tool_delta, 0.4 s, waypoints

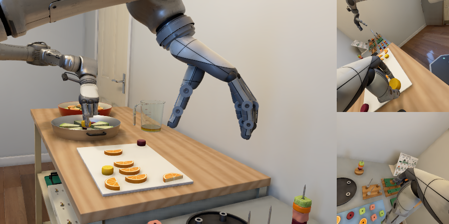R 76 113 505, 0 100 0, 96 0 -27, 104, tips 9 -10 133, 25 112 135, 7 113 135, -11 113 131. L -299 277 1145, 0 100 0, -40 1 92, 16, tips 15 -27 134, 16 -73 135, 7 -47 70, -11 -45 62. Base. Camera 385, 1 19 98, 100 -7 0

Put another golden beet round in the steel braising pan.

R500500500500500500500 L506609500500500477485t500490498i501510498m500499498r500498499 B500500500
